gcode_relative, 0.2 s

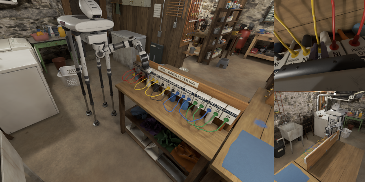R 762 201 1004, 1 30 -96, -100 2 0, 11. Base. Camera 1479 -623 1625, -58 56 -59, 67 74 4

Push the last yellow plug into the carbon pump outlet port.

G91 G1 X-0.2 Y6.4 Z-0.5 A0.2 B0.2 C0.0 S0.3
